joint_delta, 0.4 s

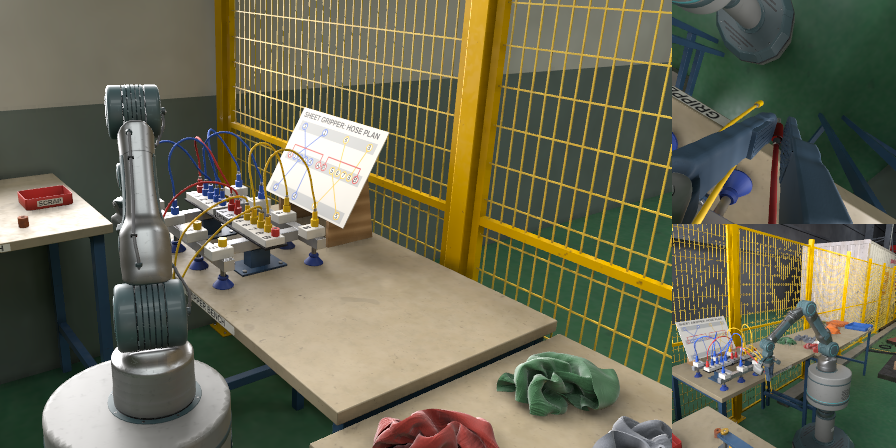R joints -81 32 100 -6 55 61, 133 518 869, 7 -12 -99, -40 91 -14, 11. Torso joints 83. Base. Camera -185 -1117 1599, 44 83 -34, 89 -45 4

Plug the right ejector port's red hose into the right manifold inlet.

R597411498563672177489 B500500500
